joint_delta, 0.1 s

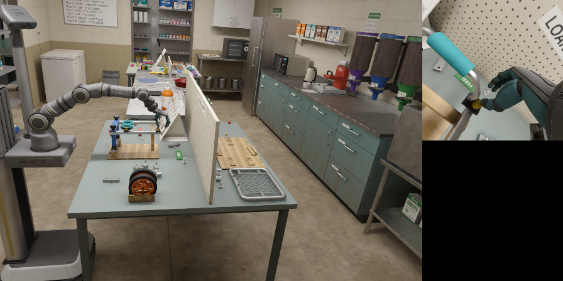R joints 1 48 3 48 -4 48 2, 693 20 210, 0 0 -100, 100 0 0, 27, tips 13 20 104, 18 60 105, 4 60 106. Torso joints 582. Base. Camera 638 -1659 831, 19 90 -38, 98 -17 8

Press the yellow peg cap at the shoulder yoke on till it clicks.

R500503499514499484501502t500499500i500500500m500500500 B500500500
